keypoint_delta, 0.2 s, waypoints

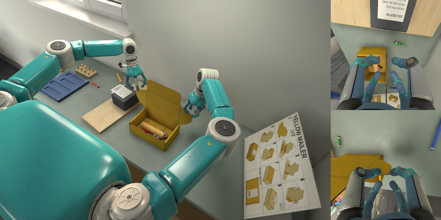R 148 693 663, -16 98 6, 19 9 -98, 30, tips 0 -23 122, 20 0 121, 0 20 121, -21 0 121. L -127 692 839, 12 98 -13, -20 15 97, 37, tips 0 25 123, 25 0 123, 0 -25 123, -25 0 123. Base. Camera 1699, 2 72 70, 100 -3 0

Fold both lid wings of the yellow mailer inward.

R496522502502501485496498514t500510496i486500494m500487494r513500494 L502522496505497487499501515t500492497i488500496m500512495r513500495 B500500500
